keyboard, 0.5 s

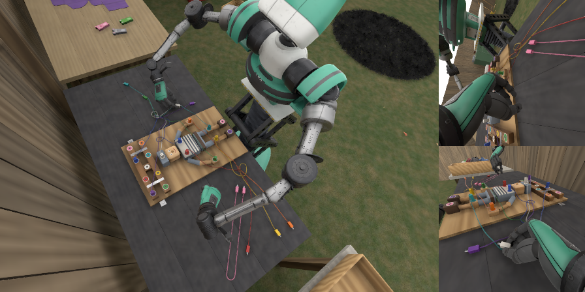R -129 929 725, 61 79 -9, -13 -1 -99, 2, tips 21 34 125, 21 59 126, 5 44 115, -9 33 67, -20 34 60. L 42 862 211, -37 90 25, -56 0 -83, 9, tips 21 -30 124, 21 -63 125, 5 -44 116, -9 -33 67, -20 -34 60. Base. Camera 928, 11 88 46, 99 -12 0

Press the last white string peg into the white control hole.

R> x2 thumb 2 6 -2 index -1 -3 0
